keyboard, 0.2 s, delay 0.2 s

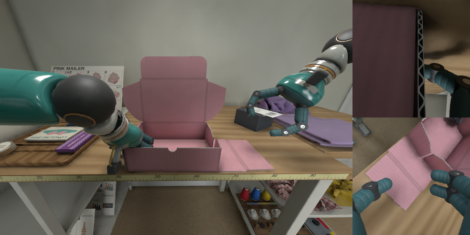R 229 133 288, -64 77 -5, -64 -49 59, 52, tips 0 -36 139, 12 34 136, -12 34 136. L -125 230 304, 1 81 59, -100 1 0, 4, tips 0 10 129, 12 -11 129, -12 -11 130. Base. Head 0 22. Camera 242, 0 37 93, 100 0 0

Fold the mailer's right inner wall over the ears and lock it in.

R> d4 f2 w1 i6 q7 l1 z4 L> l3 x4
